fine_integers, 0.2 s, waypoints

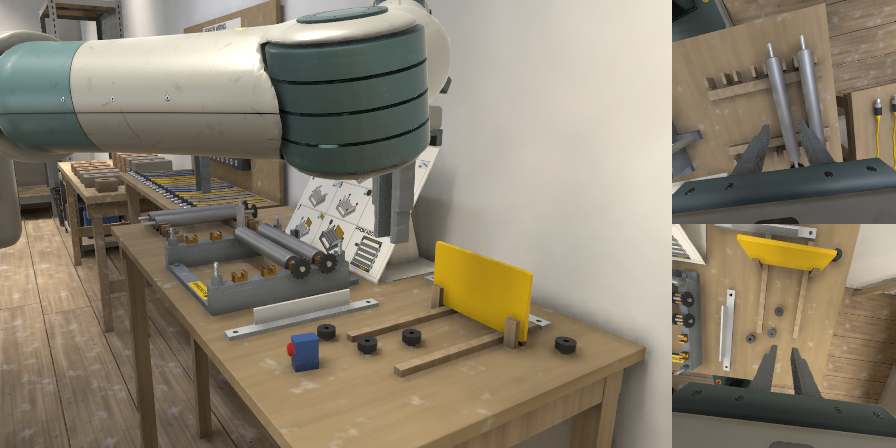R 490 -446 194, 0 0 -100, -18 -98 0, 26. L 676 423 114, 0 0 -100, 25 97 0, 51. Base. Camera -27 -907 375, 65 72 -24, 74 -67 1
49022,-44578,19433,-31246,2849,-1,2561,67601,42350,11436,3886,31175,2,5148,0,0,0

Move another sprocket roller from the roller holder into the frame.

49016,-44621,19372,-31241,2847,2,2561,67731,42902,8122,2872,31251,102,5148,-7,-9,2
